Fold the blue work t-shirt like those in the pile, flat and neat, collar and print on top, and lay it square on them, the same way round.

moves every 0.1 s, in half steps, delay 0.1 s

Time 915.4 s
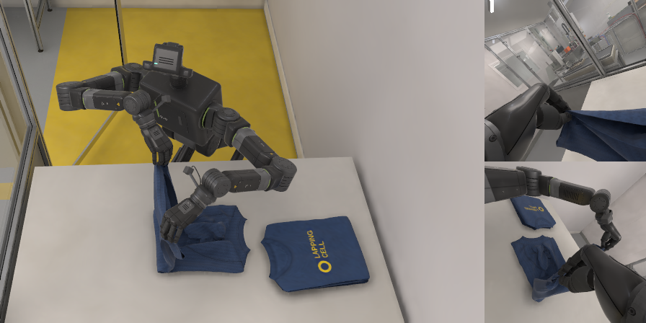C549 R460846544507599492566490425000t513539625i522552626m503550627r488547621l472549609e372826597 L469845468467589470566545561000t515457624i519445626m506451626r487453622l473451610e560847535

R512498501500496500500 L520496502500496500500 B500500492
R510498503 L518496503 B500500493
R508498503500498500500 L515498503498498499500 B500500494
R505498504500498500500 L512498504498498499500 B500500495
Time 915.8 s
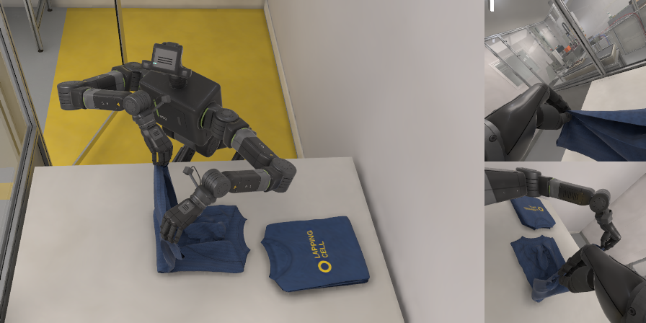C549 R460846544507599492566490425000t513539625i522552626m503550627r488547621l472549609e373826598 L469845468467590470565545561000t515457624i519445626m506451626r487453622l473451610e560847535

R503498502 L509498501 B500500497
L506496502 B500500498
hold
hold
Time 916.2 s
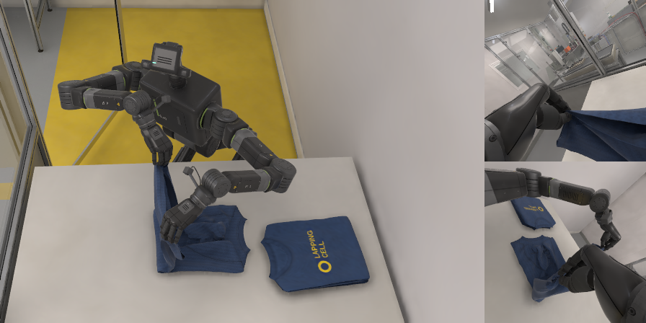C549 R460846544507599492566490425000t513539625i522552626m503550627r488547621l472549609e373826598 L469845468467590470566545561000t515457624i519445626m506451626r487453622l473451610e559848535

hold
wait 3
R493498503 L493498503
R484500501 L484500501
R476502500502502501500 L474502501501500498500
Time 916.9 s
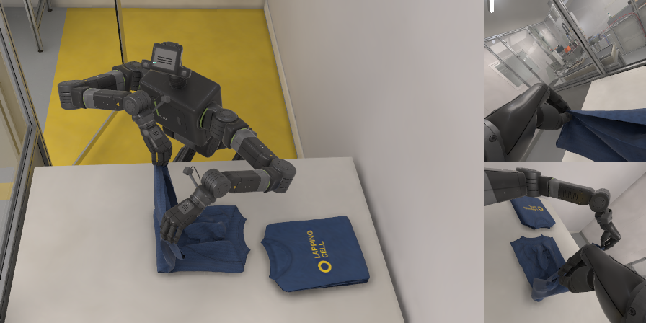C549 R459846544507599492566490425000t513539625i522552626m503550627r488547621l472549609e373826598 L468845467467590470566545561000t515457624i519445626m506451626r487453622l473451610e559848535

R468504499 L468504499
R461508499502502501500 L460506498501500498500
R455510497502502501500 L454508499501502498500
R448512497502504501500 L445510497501502498500
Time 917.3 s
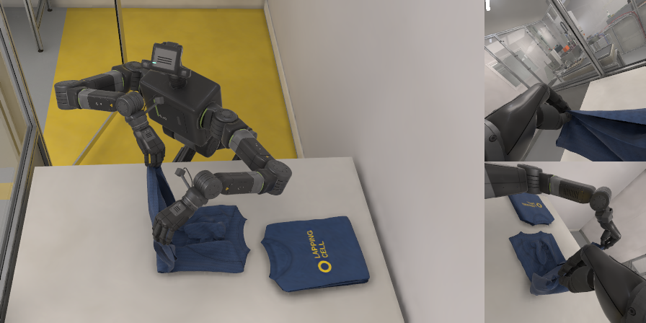C549 R453847543506600493565491424000t513539625i522552626m503550627r488547621l472549609e370828600 L462847467468590471567543561000t515457624i519445626m506451626r487453622l473451610e555847532

R439514495502504501500 L439514495501500498500
R435520495503504502500 L432518495502500497500
R430524494503504502500 L429522496
R429528493502506504500 L427526494502502497500
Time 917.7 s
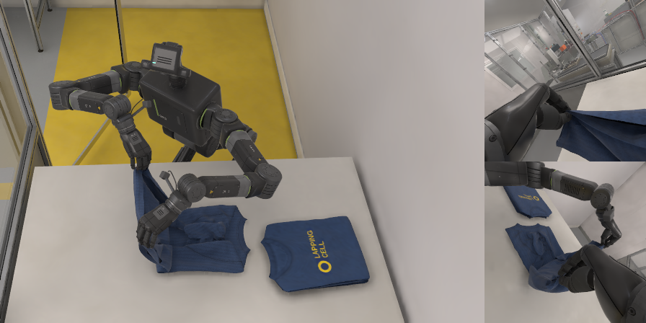C549 R440851541505600495563493422000t513539625i522551626m503550627r488547621l472549609e363832604 L449851465469591473568541561000t515457624i519445626m506451626r487453622l473451610e547846527

R430528494502506504500 L430530494
R432530495503506502500e471520526 L431530497502502497500e445496480
R435532495503506502500e471520526 L434532496
R436536496503504502500 L436532496501500496500
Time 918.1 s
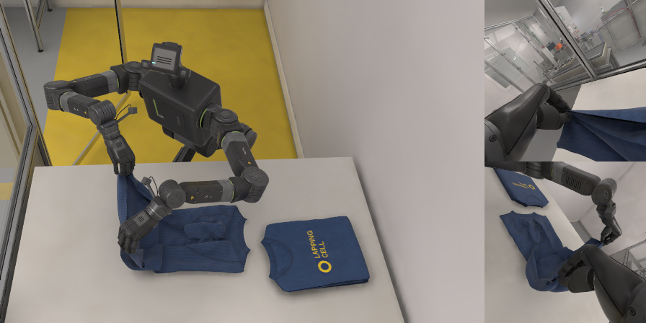C549 R426858540503600497560496420000t513539625i522551626m503550627r488547621l472549609e357837609 L435858464471593475569538561000t515457624i519445626m506451626r487453622l473451610e535846522

R439540495503504502500 L439540495502500497500
R442542495505506504500 L440544494502502497500
R445548497 L442548495
R445554497504504505500 L445552495501502498500
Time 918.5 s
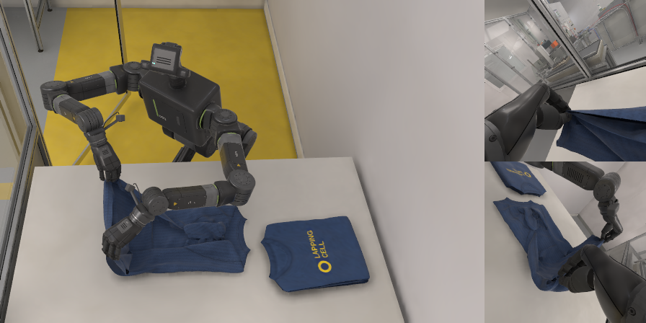C549 R414866538501600499557499418000t513539625i522551626m502550627r488547621l472549609e352842614 L423866462473594477571535561000t515457624i519445626m506451626r487453622l473451610e525848519

R446558496503504502500 L448554497502502497500
R446558496503506502500 L446556496e446516496
R448558497503506502500 L446558496501502498500e445516497
R448556497504506505500 L446558496501502498500
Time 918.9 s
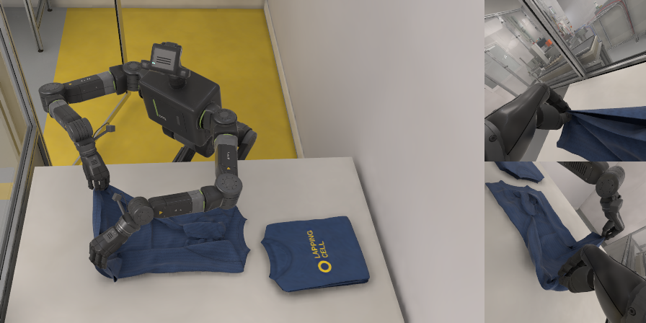C549 R403878537499600502554502416000t513539625i522551626m502550627r488547621l472549609e348849618 L412878461475594479572533561000t515457624i519445626m506451626r487453622l473451610e514851518

R446558496505504504500 L446558496502502497500
R445554495503504502500 L445554497
R444554496503504502500 L444550496
R446548496503506502500e492518514 L448548497498502499500
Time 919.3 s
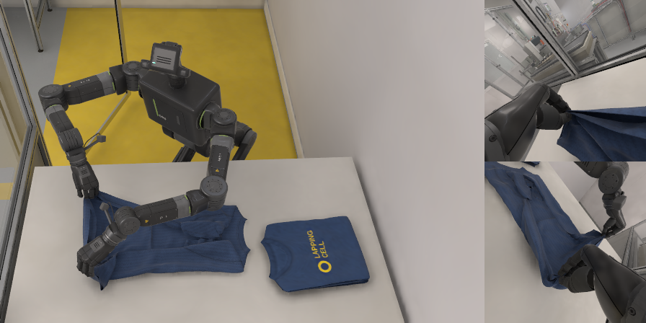C549 R393890536497600505552506414000t513539625i522551626m502550627r488547621l472549609e346855621 L401890460476595481574531560000t515457624i519445626m506451626r487453622l473451610e503856518

R452544498503504502500 L451544496498502499500
R455538497503504502500 L455540497
R460536498 L460534498500500500500
R465530497500504503500 L464530499
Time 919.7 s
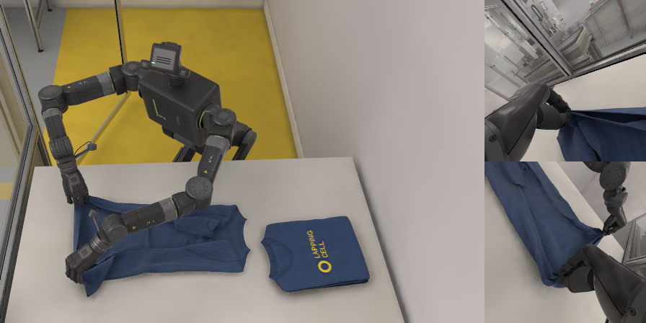C549 R383899535496600508549508413000t513539625i522551626m502550627r488547621l472549609e344859624 L391899459477595481575530559000t515457624i519445626m506451626r487453622l473451610e491860520

R470526498 L468526499500500500500
R474520498502502501500 L474520498
R477518501502502501500 L478516499500500500500
R483514500 L484512501
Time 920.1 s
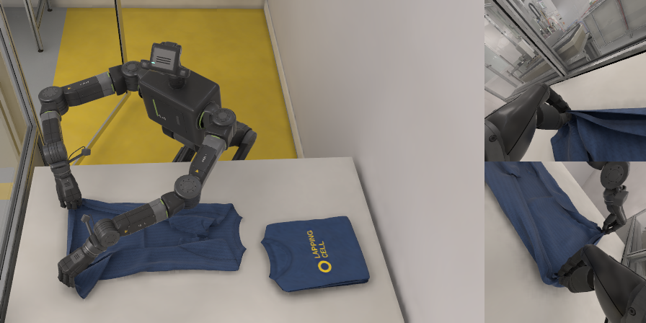C549 R377904534496600508548509413000t513539625i522551626m502550627r488547621l472549609e344861625 L385904458477595481575530559000t515457624i519445626m506451626r487453622l473451610e481863524

R487510501 L489510502
R494504501502500501500 L496504502500500500500
hold
hold
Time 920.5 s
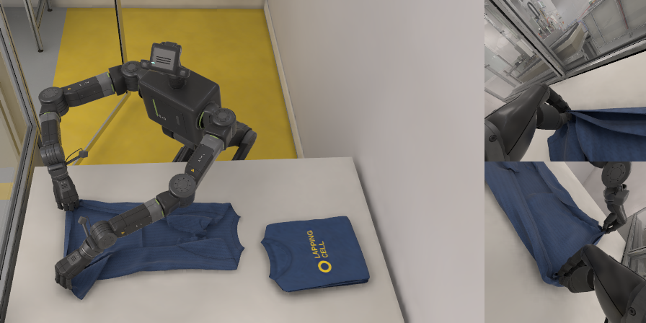C549 R374906534495599509547510412000t513539625i522551626m503550627r488547621l472549609e344863625 L383907458477596482575529559000t515457624i519445626m506451626r487453622l473451610e477864526

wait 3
R499498502 L500496503
L499496504
hold
hold
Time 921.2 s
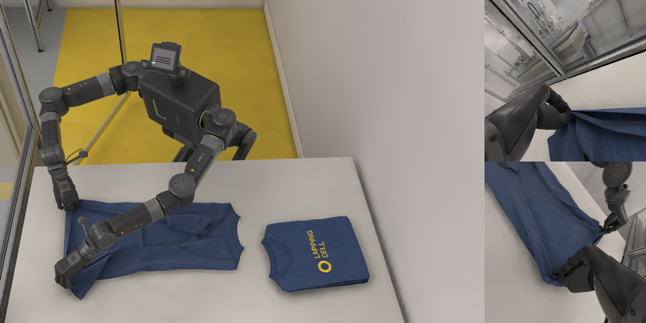C549 R374906534495599509547511413000t513539625i522551626m503550627r488547621l472549609e344863625 L382906458477596482575529559000t515457624i519445626m506451626r487453622l473451610e476864526

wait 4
Rt504517494i499493497m502494496r500501500l500502500 Lt504470484i500519491m499510494r500499500l499499500
Rt503505497i499504499m501504498r499508501l499507501 Lt502488494i501506497m499499498r499490501l498492501
Rt502489500i499514501m501513500r499518501l499518501 Lt500512499i501488500m499484499r499477502l498479501
Rt502482500i499516501m500522501r500521501l499521500 Lt499522501i499484500m501480500r499478500l500475500
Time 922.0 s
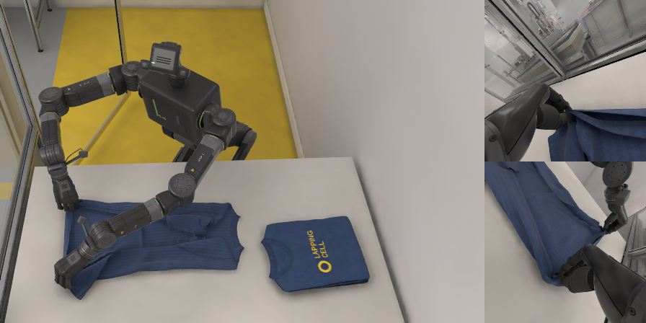C549 R374906534495599509547511412000t513540625i521553626m503552627r488549622l472551610e344863625 L382906458477596482575529559000t516456624i522445626m503450626r487450622l472449610e476864526

Rt501481500i500516499m501517499r501513499l501516499 Lt499525501i499483499m500483499r501486499l501484499
Rt500490500i500509499m500508498r501509499l502509499 Lt500514501i500492499m500490500l502494498
Rt500497500i500504499 Lt500504500m500496500r501498499l501499499
hold
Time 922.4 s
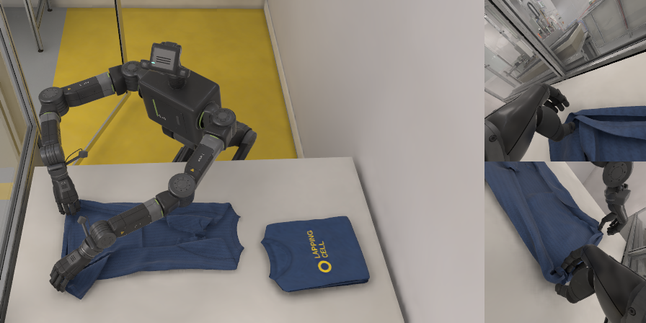C549 R374906534495599509547511412035t515522624i521571625m504572626r488569622l472573609e344863625 L382906458477596482575529559035t515479624i521428625m504429625r487428622l472426610e476864526

Lt500499500
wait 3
R500496503 L502494504
R500490503 L502490504
R500484503498502499500 L502484504500498500500
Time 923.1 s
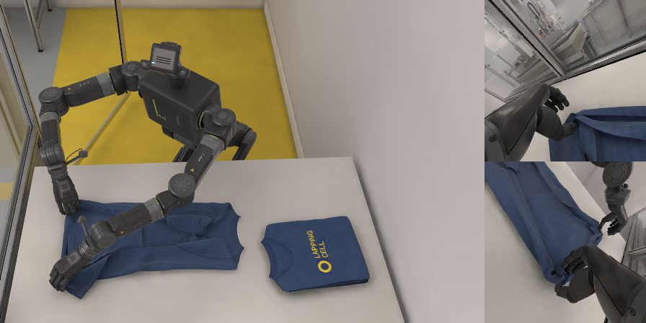C549 R374906534495599509547511412035t515521625i521572625m504572625r488573622l473574609e344863625 L382906458477596482575529559035t515478624i521428625m504428625r488428621l473426609e476864526

R502478501 L503478507
R502472501 L501470508501496498500
R502466501497502500500 L502464511501494498500
R500462500 L501460513501494498500
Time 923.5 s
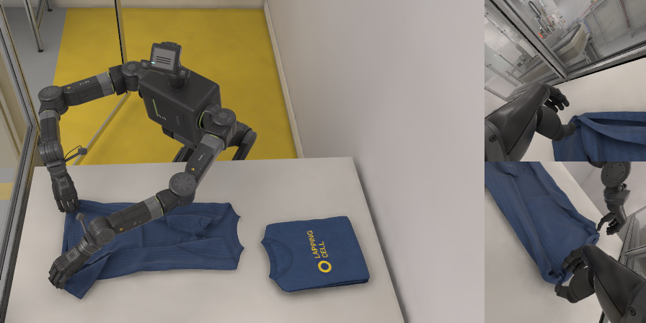C549 R374902534496600509546510412035t515521625i521572625m504572625r488573622l473574609e344861625 L382902458478596482574529561035t515478624i521428625m504428625r488428621l473426609e477862525

R500460500497504500500e498480499 L502460514501494498500e501472498
R503460500497504498500e499480502 L507460515502494497500
R507462500495506496500 L510460517502494497500
R508464499495506496500 L513464517502496497500
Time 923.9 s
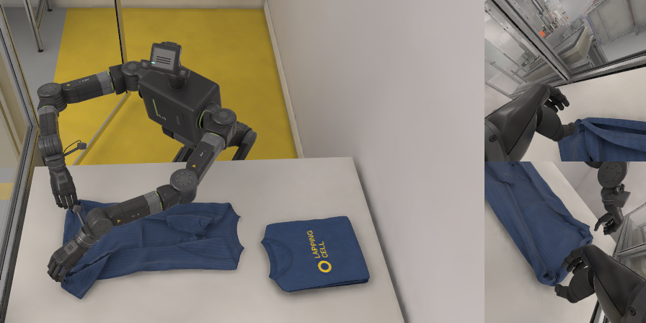C549 R374895534497600506544507411035t515521625i521572625m504572625r488573622l473574609e343857626 L383894461480596482572527565035t515478624i521428625m504428625r488428621l473426609e478857525

R510468500496504499500 L511470515502496497500
R508474499496504499500 L511476513501496498500
R508480499 L509482511
R506488499498502499500 L509488509503498500500
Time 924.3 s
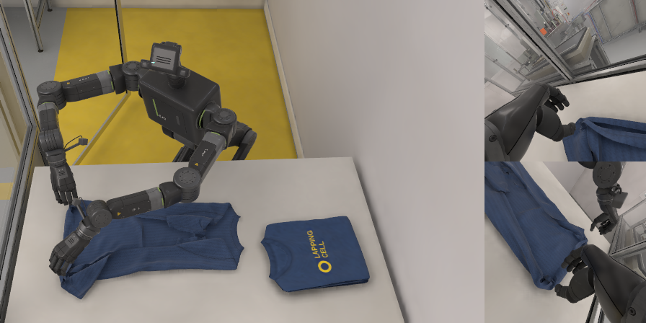C549 R375889533498600503541504409035t515521625i521572625m504572625r488573622l473574609e343855626 L384889463482597482570525567035t515478624i521428625m504428625r488428621l473426609e481853523

L504492505
R502496501
hold
hold
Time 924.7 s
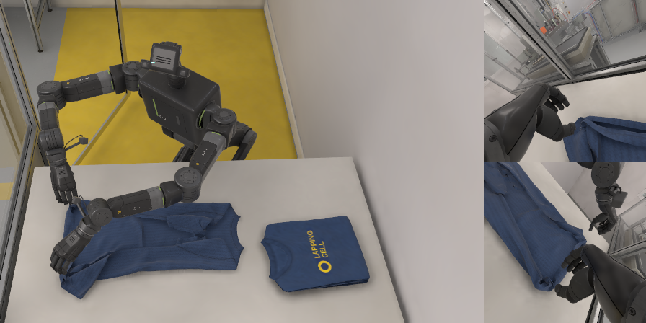C549 R376888533498600503541503409035t515521625i521572625m504572625r488573622l473574609e343855626 L385888464483597483570524568035t515478624i521428625m504428625r488428621l473426609e481852523

R506500502499500502500t500504500i500499500m500498500r500498500l500498500 L506498499t500498500i500502500m500502500r500502500l500502500
R512500504t500505500i500496500m500496500r500495500l500496500 L509498494t500497500i500501500m500501500r500503500l500504500
R519502504498502503500 L514502488499498502500t501488497i499505499m500503499r500503500
R525502503496502505500t500504499i500499500m500499500 L516502482t500499500i500501500m500501500
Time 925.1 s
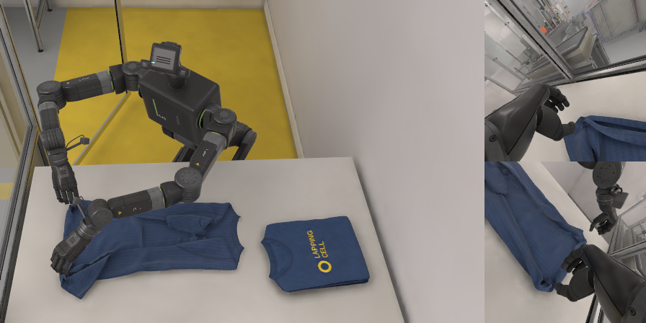C549 R377888533498600502541503409029t515525625i521569625m504569625r488569622l473571609e343855626 L386888463483597483570524568032t515476624i521429625m504429625r488430621l473428609e482852523

R529504504495502506500t500510497i500496499m500498499 L519506477497496500500t500492498i500504499m500503499
R534508505494504508500t500501500i501500500m500499500 L523508475497496500500t499504502i500500501m500501501
R538512505495504511500t500503500i500498500m500499500 L524512473498494503500t500498500i500501500m500501500
R538514505495504511500t501505499i500497500m500498500 L524514473498494503500t500505501i500500501
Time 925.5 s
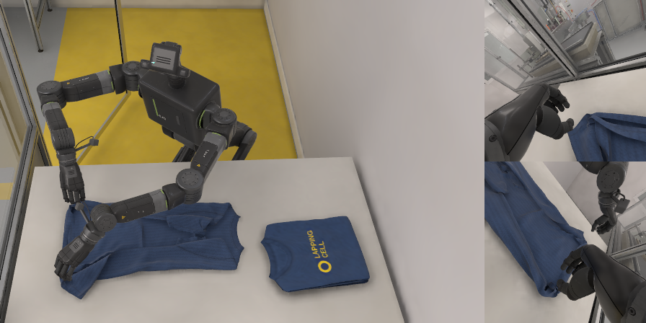C549 R382890534493600499538502408022t515530623i521567625m504567625r488568622l473570609e343855626 L389890458483597481568525569025t515472624i521432625m504432625r488431621l473429609e483853523

R535516506492504511500t500496500i500500501m501500500 L523516475498494503500
R529518504492504511500t500494501m500501500 L521518478496496502500
R524522505495504511500i500502500e504500491 L516520482496496502500
R519522504495504511500 L513522485498494503500
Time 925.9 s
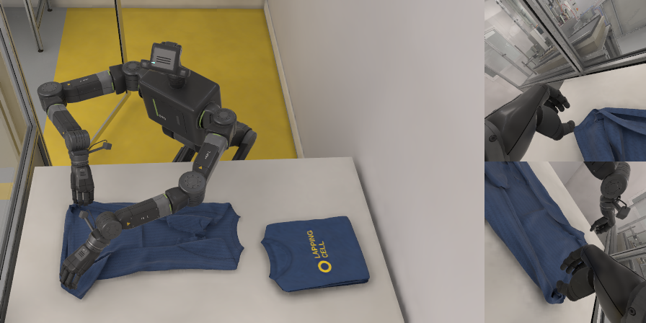C549 R389894534485599495536501407024t515528624i521567626m504567625r488568622l473570609e344855624 L393894453481596479565528571027t515475624i521432626m504432625r488431621l473429609e485856522

R512524504496504509500 L511524488
R508524503495502506500 L509526494499496502500
R505528504496502505500 L507530497497496500500
R503530502499502504500 L505530496e496510502
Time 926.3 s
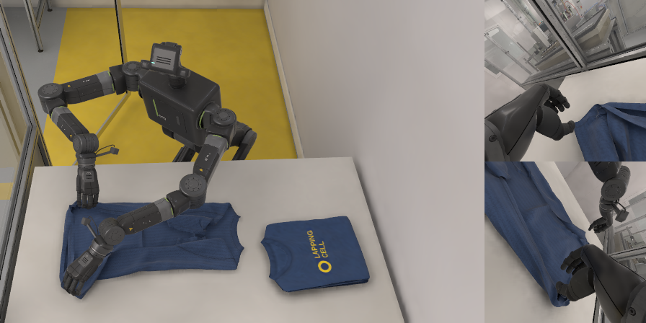C549 R391899534479597492534500406026t515527624i521567625m504568625r488568622l473570609e344856623 L395899450481596478562530573028t515475624i521432626m504432625r488431621l473429609e486859522

R503528502499502504500 L504528498499498502500
R503526502 L503526500499498502500
R503522502499502502500 L503524502
R502518501499502502500 L503520502
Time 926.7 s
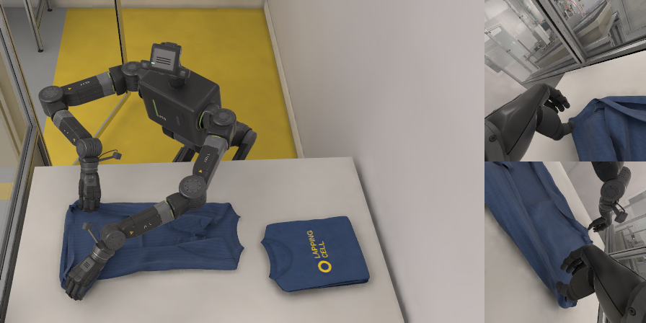C549 R391905535477597492532500405026t515527624i521567625m504568625r488568622l473570609e345859623 L396905449480595476561531573028t515475624i521432626m504432625r488431621l473429609e486861522

R502514501499502502500 L502516501500498500500
R500510503499502502500 L502510501
L500504503
hold
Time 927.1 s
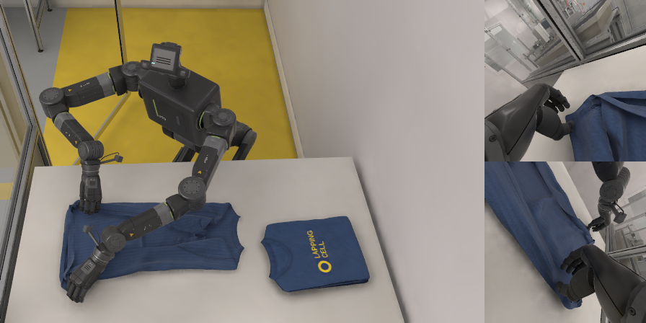C549 R391908535476597492531500405026t515527624i521567625m504568625r488568622l473570609e345861623 L396909449481595476560531574028t515475624i521432626m504432625r488431621l473429609e486863522

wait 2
Rt500505500i500496500m500496500r500495500l500495500 L502500504t500495500i500506499m500504500r500504500l500505500
L504500505
R500500503i500496500m500496500r500495500l500495500 L505502504i500505500m500504500r500505500l500505500
Rt500504500i500496500m500496500r500495500l500495500 L505502504t500496500i500504500m500504500r500504500l500505500
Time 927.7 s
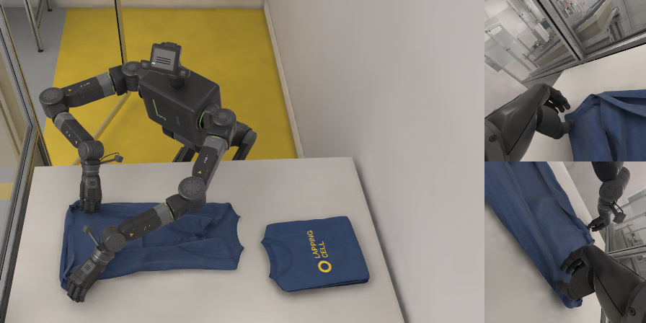C549 R391908535476597492531500405019t515530624i521564625m504565625r488564622l473567609e345861623 L396909449481595476560531574020t515471624i521437625m504435625r488434621l473433609e486863522

Ri500496500m500496500r500495500l500495500 L504502505i500504500m500504500r500505500l500505500
R500498503t500504500i500495500m500496500r500495500l500495500 L504500505t500497500i500505500m500504500r500505500l500505500
Rt500504500i500495500m500495500r500495500l500495500 L504502505t499496500i500504500m500504500r500505500l500505500
R500500503t499504500i500495500m500495500r500495500l500495500 L504502505i500504500m500504500r500505500l500505500
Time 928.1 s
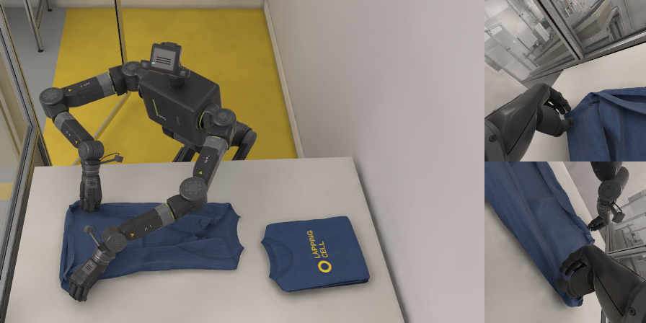C549 R391908535476597492531500405011t516534624i521560625m504560625r488558622l472561609e345862623 L396910449481595476560531574011t516467624i521442625m504440625r488440621l473439609e487864522

R500500503t499504500i500495500m500495500r500495500l500494500 L504502505t500496500i500505500m500504500r500505500l500505500
Rt500504500i500495500m500495500r500495500l500494500 L504502505t500497500i500505500m500504500r500505500l500505500
R500498503t500505500i500494500m500495500r500495500l500494500 Lt500496500i500505500m500504500r500505500l500505500
Rt500505500i500494499m500495500r500495500 Lt500497500i500505499m500505500r500505500l500505500
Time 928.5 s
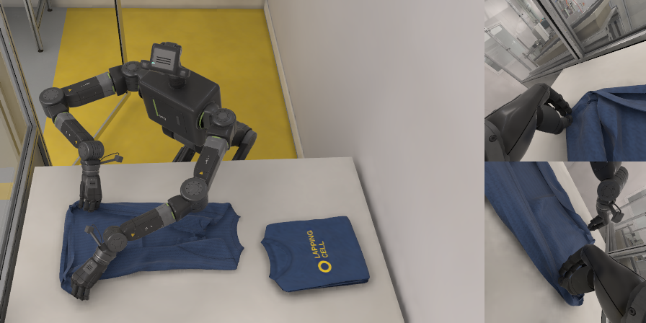C549 R391909535476597492531500405000t515539624i521554626m504554625r488552622l472553610e345862623 L397911450481595476560531574001t515462624i521447626m504444625r488446622l473445609e488864522

Rt500506500i500494499m500495500 Lt500497500i500505498m500505500r500505500l500504500
Rt500506500m500496500 Lt500496500m500505500r500504500
Rt501505499i500497499m500499499 Lt500495500m500504500
Rt502517494i499490496m501494498 Lt500495500m500503500
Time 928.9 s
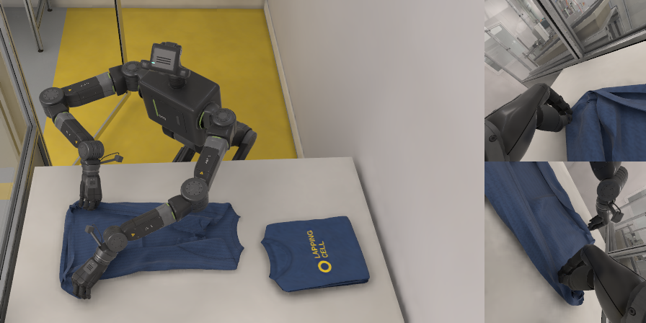C549 R391909535476597492531500405000t514541626i521550626m504549626r488547622l472550609e345862623 L397911450481595476560531574000t515460624i522450625m504450625r487452622l472451609e488864521

Rt504531487i498484493m501491496l500499500 Lt500494500
Rt505538481i497480490m501489494 L502500501t501493497i499503499m500502499
Lt502480491i498511496m500506497
Ri498480490 Lt504467484i497519492m501510495
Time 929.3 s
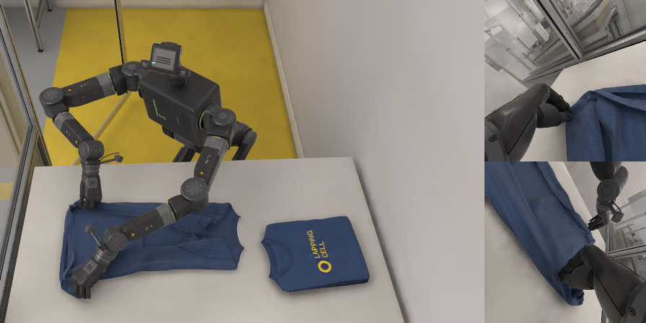C549 R391909535476597492531500405000t513544625i520549625m504548626r488547622l472549610e345862623 L397911450481595476560531574000t515457626i522448626m504451626r487453622l473451609e488864521

Lt505466483i498522490m501511494
hold
Li496522490
hold
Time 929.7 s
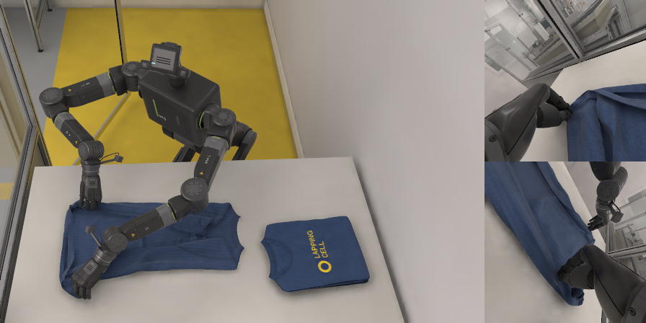C549 R391909535476597492531500405000t516545625i522550626m508549626r488547622l472549609e345862623 L397911450481595476560531574000t515452624i522447626m506453625r487453622l473451609e488864521

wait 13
R502494504 L499494502
R501490506 L497490500499500502500
R500486507 L494484501
R500484507501502498500 L493480500
